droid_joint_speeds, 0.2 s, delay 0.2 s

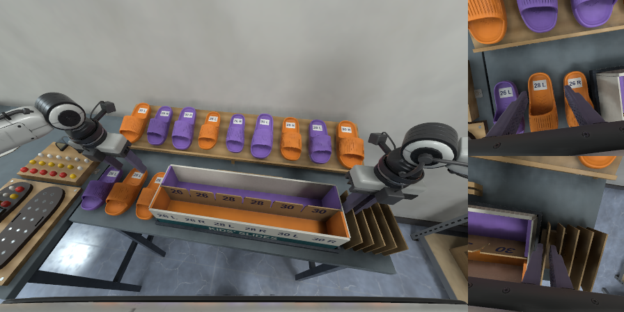R joints 88 76 -102 125 -99 79 -122, 347 -330 84, 0 -1 -100, -15 -99 1, 14. L joints 69 65 -76 102 76 -78 28, 488 348 88, 17 -3 -99, -15 -99 0, 77. Torso joints 389. Base. Head 0 50. Camera 147 0 554, 64 0 -77, 0 -100 0

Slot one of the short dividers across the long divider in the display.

[-0.01, 0.02, 0.00, -0.02, 0.03, -0.03, -0.05, 1.00, 0.00, 0.00, 0.00, 0.00, 0.00, 0.00, 0.00, 0.40, 0.000, 0.000, 0.000, 0.00, 0.00, 0.00]
